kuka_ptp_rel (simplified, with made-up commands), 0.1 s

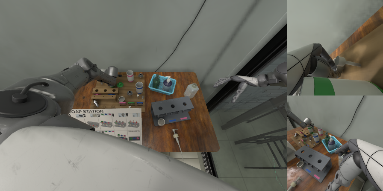R joints 41 53 -37 85 105 -72 -11, 618 -262 300, -47 33 -82, 68 73 -10, 104, tips 9 -10 133, 25 112 135, 6 113 135, -11 113 131. L joints 50 38 -120 40 51 -52 103, 609 620 32, -32 40 -86, -65 -75 -11, 0, tips 17 -43 133, 18 -55 135, 7 -47 77, -11 -43 69. Torso joints 913. Base. Head 22 58. Camera 121 26 846, 49 20 -85, 37 -93 0

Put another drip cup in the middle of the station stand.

L: PTP_REL {A1 2.06, A2 2.17, A3 -1.65, A4 4.75, A5 -0.28, A6 -1.06, A7 2.03}
L: SET_middle({middle_x 0.0, middle_y 0.0, middle_z -1.6})
